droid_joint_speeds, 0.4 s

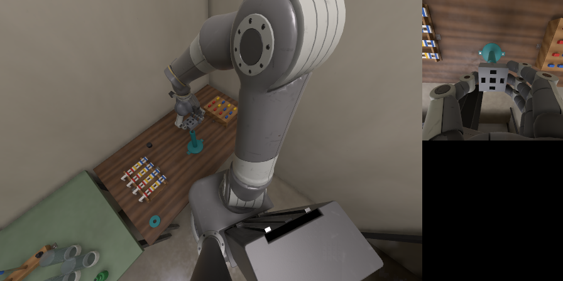R joints 26 10 39 123 -25 58 65, 470 71 277, 1 -1 -100, 47 -88 2, 53, tips 0 -39 176, 30 37 178, 0 37 178, -30 37 178. Torso joints 756. Base. Camera 3 133 869, 47 -18 -86, -36 -93 0

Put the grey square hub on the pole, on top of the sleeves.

[-0.03, 0.04, -0.01, 0.06, -0.03, -0.12, 0.08, 0.75, 0.000, 0.000, 0.000, 0.000, 0.000, 0.000, 0.000, 0.000, 0.000, 0.000, 0.000, 0.000, 0.000, 0.000, 0.000, 0.000]
